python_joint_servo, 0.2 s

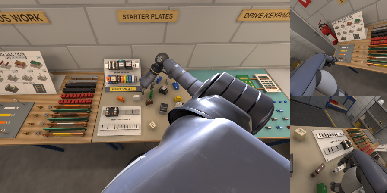R joints 1 40 6 93 77 -92 -81, 404 -362 110, 0 0 -100, 16 99 0, 31, tips 15 15 124, 15 79 126, 6 44 74, -10 40 66, -21 39 59. L joints 43 60 -10 118 62 -101 30, 494 358 431, 0 0 -100, -100 0 0, 96, tips 15 12 123, 21 -106 124, 4 -106 125, -13 -107 122, -28 -104 102. Torso joints 911. Base. Head -44 57. Camera 100 -48 728, 39 -37 -84, -69 -72 0
right.servo_j([0.011, 0.700, 0.113, 1.629, 1.345, -1.601, -1.406])
right.gripper.move(0.031)
right.move_thumb(0.015, 0.015, 0.124)
right.move_index(0.015, 0.079, 0.126)
right.move_middle(0.006, 0.044, 0.074)
right.move_ring(-0.010, 0.040, 0.066)
right.move_little(-0.021, 0.039, 0.059)
left.servo_j([0.753, 1.048, -0.183, 2.055, 1.081, -1.758, 0.516])
left.gripper.move(0.096)
left.move_thumb(0.015, 0.012, 0.123)
left.move_index(0.021, -0.106, 0.124)
left.move_middle(0.004, -0.106, 0.125)
left.move_ring(-0.013, -0.107, 0.122)
left.move_little(-0.028, -0.104, 0.102)
torso.move(0.911)
base.move(0.000, 0.000, 0.000)
head.move(-0.768, 1.003)

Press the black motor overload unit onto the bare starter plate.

right.servo_j([0.032, 0.780, 0.114, 1.495, 1.412, -1.680, -1.619])
left.servo_j([0.754, 1.048, -0.184, 2.054, 1.080, -1.758, 0.516])
